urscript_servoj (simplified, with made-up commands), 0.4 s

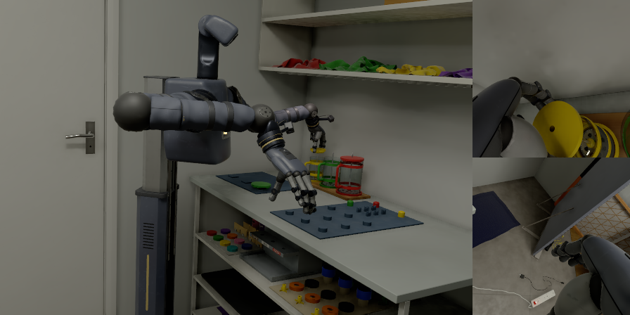R joints 68 101 -68 133 -120 72 -111, 399 -440 240, 0 0 -100, 87 -50 0, 96, tips 15 -12 123, 21 106 124, 4 106 125, -13 107 122, -28 104 102. L joints 21 69 11 52 33 -69 32, 404 838 173, -1 2 -100, -35 -94 -2, 71, tips 16 -4 125, 23 -90 125, 6 -90 125, -10 -43 56, -22 -42 51. Torso joints 721. Base. Camera 496 -1617 565, -20 96 -19, 98 21 5
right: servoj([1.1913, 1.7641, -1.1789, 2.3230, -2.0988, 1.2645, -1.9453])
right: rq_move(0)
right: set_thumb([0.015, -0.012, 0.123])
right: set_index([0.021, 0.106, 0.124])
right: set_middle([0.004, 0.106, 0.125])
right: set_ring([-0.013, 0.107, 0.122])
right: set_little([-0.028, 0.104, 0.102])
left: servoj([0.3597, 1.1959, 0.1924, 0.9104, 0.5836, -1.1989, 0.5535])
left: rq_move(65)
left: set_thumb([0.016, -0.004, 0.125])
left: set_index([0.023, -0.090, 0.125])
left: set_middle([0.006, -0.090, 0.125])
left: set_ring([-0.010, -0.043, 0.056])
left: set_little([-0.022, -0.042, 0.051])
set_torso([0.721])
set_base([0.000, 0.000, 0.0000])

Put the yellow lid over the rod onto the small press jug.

left: servoj([0.3522, 1.1850, 0.1929, 0.9018, 0.5785, -1.1811, 0.5558])
left: rq_move(105)
left: set_thumb([0.015, -0.017, 0.125])
left: set_index([0.023, -0.085, 0.126])
left: set_middle([0.006, -0.084, 0.125])
left: set_little([-0.021, -0.041, 0.052])
set_base([0.000, 0.000, 0.0002])
